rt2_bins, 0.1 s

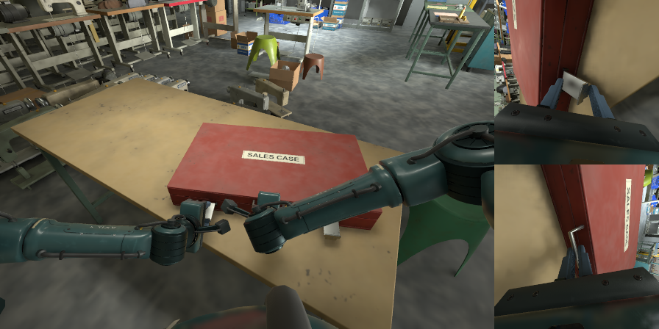R 472 7 68, 71 -1 -70, 70 -1 71, 8. L 458 177 36, 76 -2 -65, -65 2 -76, 49. Base. Head 8 42. Camera 112 11 551, 74 10 -67, 14 -99 0

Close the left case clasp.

0 128 128 128 128 128 128 242 127 128 129 128 129 128 141 128 128 128 128 128
